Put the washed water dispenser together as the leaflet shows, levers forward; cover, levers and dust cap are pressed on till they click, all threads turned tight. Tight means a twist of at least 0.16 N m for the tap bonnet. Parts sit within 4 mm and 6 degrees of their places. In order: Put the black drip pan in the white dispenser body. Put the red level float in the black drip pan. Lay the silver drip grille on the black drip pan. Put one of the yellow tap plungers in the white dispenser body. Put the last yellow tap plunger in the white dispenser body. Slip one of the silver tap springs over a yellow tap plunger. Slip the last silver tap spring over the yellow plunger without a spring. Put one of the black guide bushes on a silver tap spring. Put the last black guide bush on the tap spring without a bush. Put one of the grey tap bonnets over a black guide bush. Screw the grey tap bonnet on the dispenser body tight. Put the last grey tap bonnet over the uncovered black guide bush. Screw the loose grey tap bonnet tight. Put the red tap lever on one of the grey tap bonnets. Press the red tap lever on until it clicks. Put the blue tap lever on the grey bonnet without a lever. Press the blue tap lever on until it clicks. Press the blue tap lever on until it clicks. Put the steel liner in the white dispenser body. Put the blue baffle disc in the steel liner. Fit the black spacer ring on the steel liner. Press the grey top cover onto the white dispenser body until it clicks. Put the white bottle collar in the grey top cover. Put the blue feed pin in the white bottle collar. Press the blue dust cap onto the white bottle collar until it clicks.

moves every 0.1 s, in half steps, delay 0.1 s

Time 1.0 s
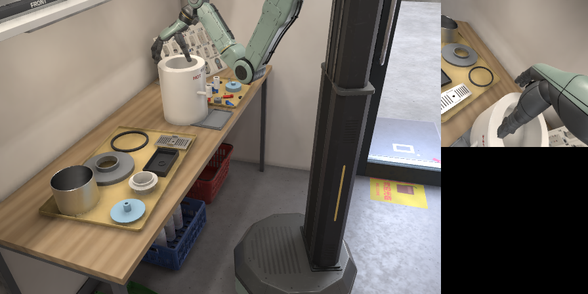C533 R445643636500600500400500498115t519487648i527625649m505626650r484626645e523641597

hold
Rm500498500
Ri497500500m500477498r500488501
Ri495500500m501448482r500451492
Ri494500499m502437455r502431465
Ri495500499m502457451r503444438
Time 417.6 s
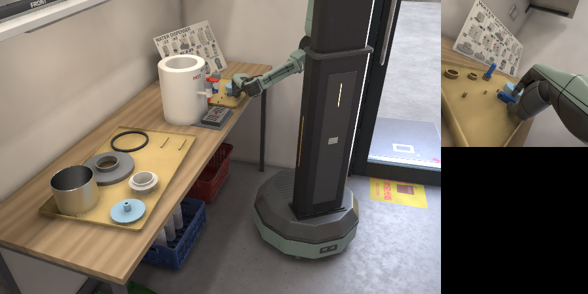C533 R511714701483583553484445582007t520539647i521578650m508552587r487549579e601652683

Rt499481503
R500502496t499481503
R500502496t499481503m500500501
R502502496
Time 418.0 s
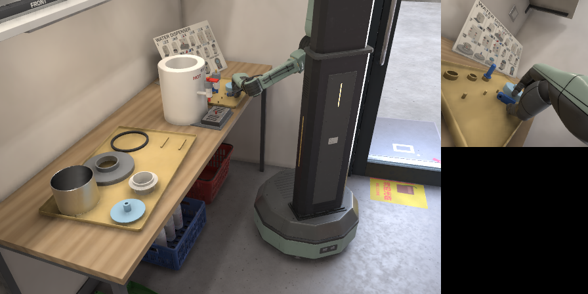C533 R511713701483583553484445582010t520535648i521578650m508552589r487549579e601652683

R502502494t499482502
R502502492
R502502490t498483502
R502502490
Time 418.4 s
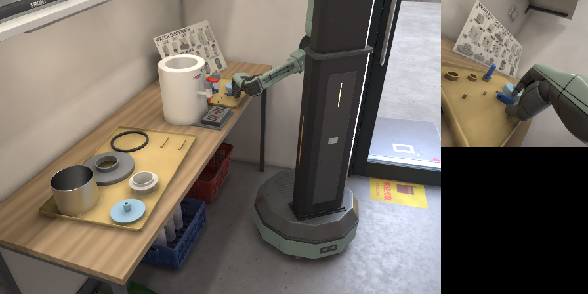C533 R512713700483583553484445582014t520532649i521578650m508552590r487549579e601652683

hold
Rt498486501
Rt498487501
Rt498488501
hold
Rt498489501
hold
Rt498490501
R502504498
hold
Rt498491501
R502496500
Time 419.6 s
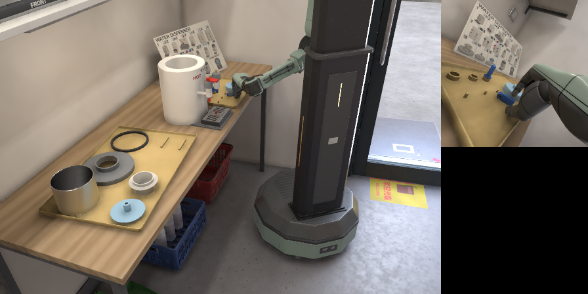C533 R512712698483583553484445582015t520531649i521578650m508552590r487549579e601652683

R500490500498498498500t498492501
R498490502492498496500
R498492504486498494500t500502500
R498492506484496494500t501509499
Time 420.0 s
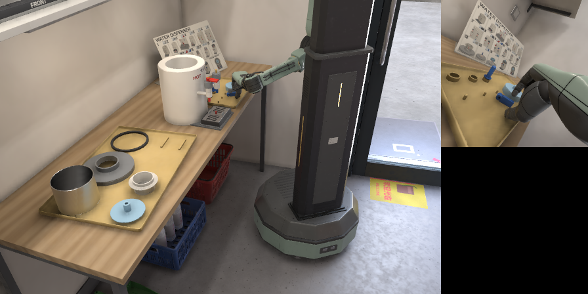C533 R512711698484585550482447583022t518524650i521578650m508552590r487549579e603652684

R496494506484496494500t501510499
R498494506484496494500t501507499
R496494506484496494500
R496496506484498492500
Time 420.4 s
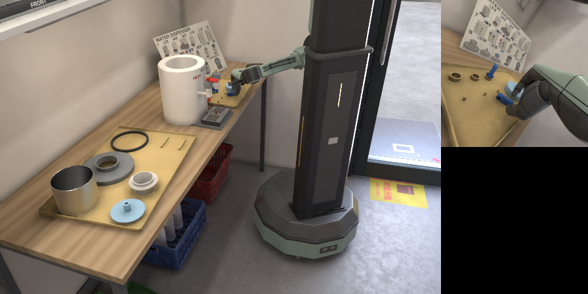C533 R511709699487592537477461589012t519533649i521578650m508552590r487549579e607652686

R496496506482498492500
R498496506482496494500
R498496506484496494500
R496494506484496494500
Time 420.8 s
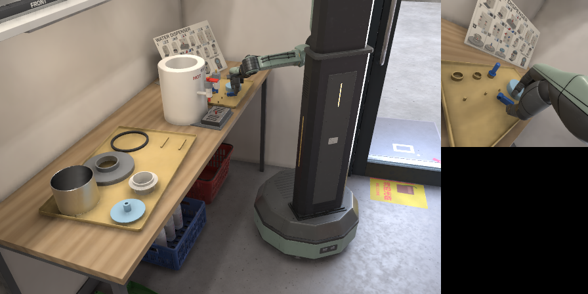C533 R511709700491596525473474593012t519534649i521578650m508552590r487549579e609652687

R496494506484496494500
R496496506484496492500
R496498506484498492500
R498504504488498496500
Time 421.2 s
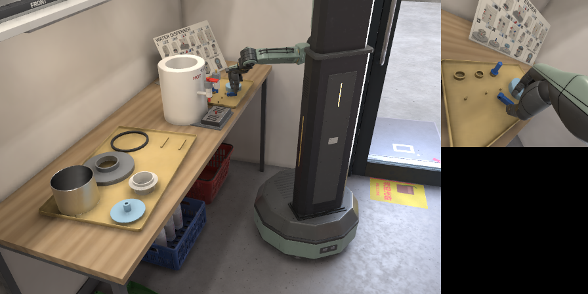C533 R510708701496599512469487594012t519534649i521578650m508552590r487549579e610652686

R498508504492498498500
R500514502
R500516500
R500516500
